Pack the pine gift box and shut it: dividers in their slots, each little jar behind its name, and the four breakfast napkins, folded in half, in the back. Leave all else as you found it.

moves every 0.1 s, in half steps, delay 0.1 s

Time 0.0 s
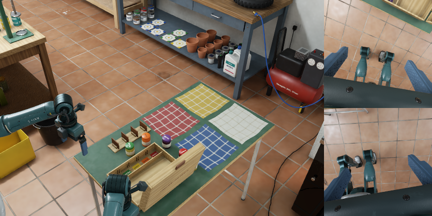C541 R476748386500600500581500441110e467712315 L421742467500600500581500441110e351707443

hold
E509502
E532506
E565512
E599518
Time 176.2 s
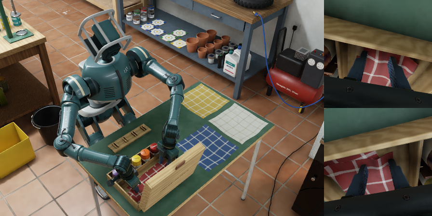C541 R473831484516598514430501571037e394780505 L507832518485598486570500428036e523761599

R496506504501500501492 L497506506501500501493
R495506506 L495506506
R493506504501500501494 L496508504500500500494
R493508504 L496508504
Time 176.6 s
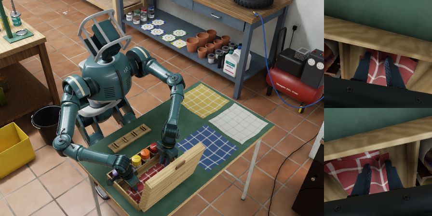C541 R472831485516598514430501571024e393780505 L507832518485598486570500428024e523761599

R494506503501500501494 L497508506500500500494
R496506504 L496506504
R497508503500500503492 L497508503501500501492
R497508503501500501492 L497508503503500500492
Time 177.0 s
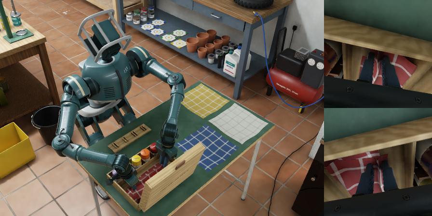C541 R472831486516598514430501571013e392780505 L506832519485598485570500428012e524760600

R499508501500500500500
L501508501500500500495
hold
R499506499
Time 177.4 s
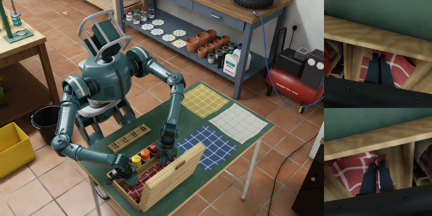C541 R472831486516598514430502571008e392780505 L506832519485598485570500428002e524760600

hold
hold
R500508500
hold
hold
R500506500
hold
hold
hold
R500508500
hold
hold
R500506500
hold
hold
hold
R500508500
hold
hold
hold
R500506500
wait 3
R500508500
hold
hold
R500506500
hold
hold
R500508500
hold
hold
R500506500
hold
hold
R500508500
hold
hold
R500506500
hold
hold
R500508500
hold
hold
R500506500
hold
hold
R501502499
hold
R500502500500500500495
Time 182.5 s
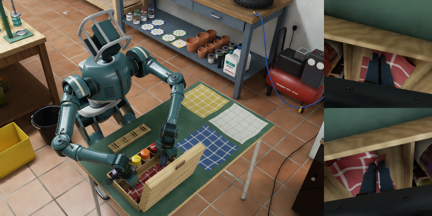C541 R472831486516598514430501571008e392780505 L506832519485598485570500428002e524760600

hold
hold
hold
hold
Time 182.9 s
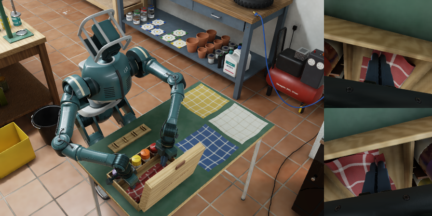C541 R472830486516598514430502571003e392780505 L506832519485598485570500428002e524760600

R500500500
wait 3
R501502499500500500511
hold
hold
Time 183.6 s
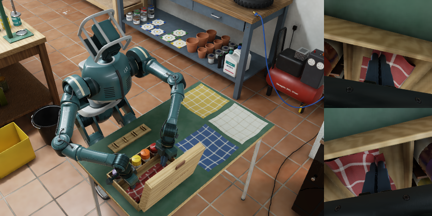C541 R472830486516598514430501571004e392780505 L506832519485598485570500428002e524760600

hold
hold
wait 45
R500500500500500500493
R500500500500500500493
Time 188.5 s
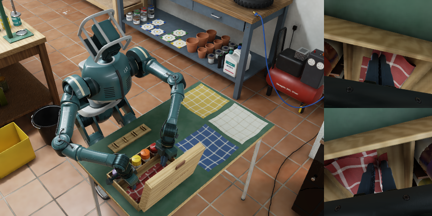C541 R472830486516598514430502571013e392780505 L506832519485598485570500428002e524760600

R500502500500500500495
hold
hold
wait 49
R499502499 L501504501
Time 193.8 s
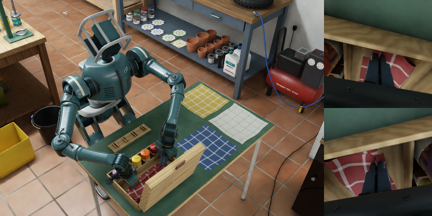C541 R472830486516598514430502571003e392780505 L506832519485598485570500428002e524760600

R499502499501500501500 L501500501
R500494497 L503494500
R503486494 L504484498501502499500
R505474494 L507474496
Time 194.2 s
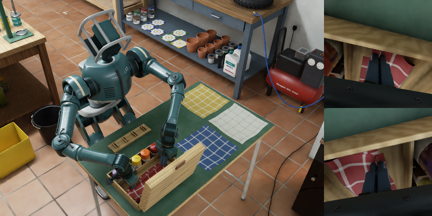C541 R472830486515598514430501571003e392780505 L506831519485598485570500428002e524760600

R505468494 L505468494
R504466493 L505466494
R504468493 L505468494
R504472493 L507472496
